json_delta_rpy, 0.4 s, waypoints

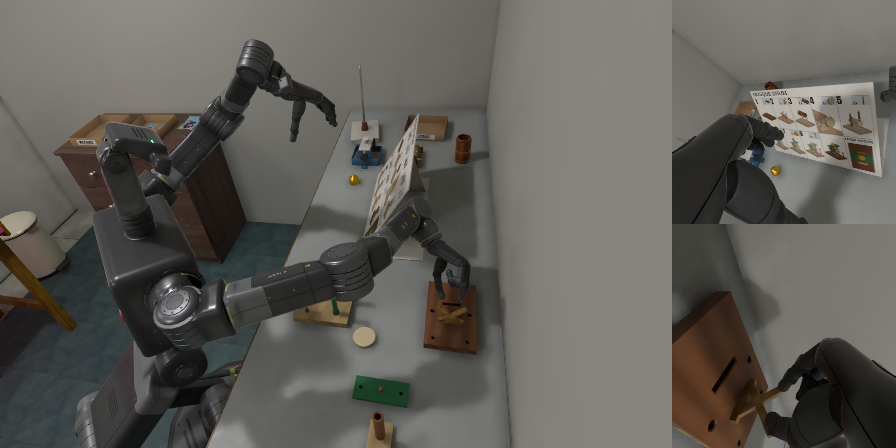R 607 -382 87, -51 -50 -70, 69 -72 0, 13, tips 15 27 124, 16 67 125, 6 43 74, -10 40 66, -21 39 60. L 504 25 422, 0 0 -100, -100 0 0, 96, tips 15 12 123, 21 -106 124, 4 -106 125, -13 -107 122, -28 -104 102. Base. Camera 100 -839 925, 33 68 -66, 84 -53 -12

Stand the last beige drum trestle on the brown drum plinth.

{"right": {"position": {"x": -18.5, "y": 6.9, "z": 25.2}, "rotation": {"roll": 5.2, "pitch": 0.5, "yaw": 16.6}, "grip": 0.08, "thumb": {"thumb_x": 0.1, "thumb_y": 2.0, "thumb_z": -0.2}, "index": {"index_x": 0.0, "index_y": -1.8, "index_z": -0.2}, "middle": {"middle_x": 0.0, "middle_y": -0.3, "middle_z": -0.1}, "ring": {"ring_x": 0.0, "ring_y": 0.8, "ring_z": -0.1}, "little": {"little_x": 0.9, "little_y": 0.0, "little_z": -0.6}}, "left": {"position": {"x": -0.4, "y": -0.5, "z": 0.2}, "rotation": {"roll": 0.0, "pitch": -0.1, "yaw": 0.0}}, "base": {"forward": 0.0, "left": -0.1, "turn_left": 0.0}}
